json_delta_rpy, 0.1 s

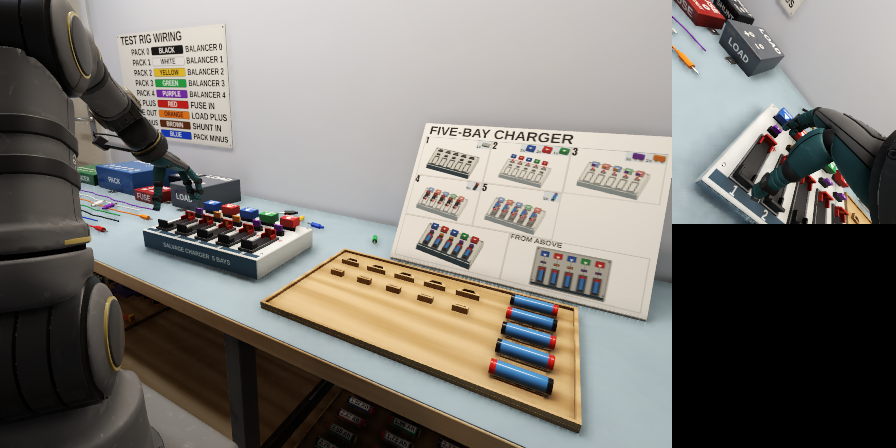R 435 332 919, 1 0 -100, 100 6 1, 81, tips 13 -9 104, 18 85 105, 3 87 105. Base. Camera -40 -338 1130, 82 48 -32, 51 -86 3

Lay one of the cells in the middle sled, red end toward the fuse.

{"arm": {"position": {"x": 10.2, "y": -20.4, "z": 1.4}, "rotation": {"roll": 0.0, "pitch": 0.0, "yaw": -0.2}, "grip": 0.75, "thumb": {"thumb_x": 0.1, "thumb_y": 3.7, "thumb_z": -0.2}, "index": {"index_x": 0.0, "index_y": -3.3, "index_z": 0.0}, "middle": {"middle_x": 0.0, "middle_y": -3.0, "middle_z": 0.0}}}
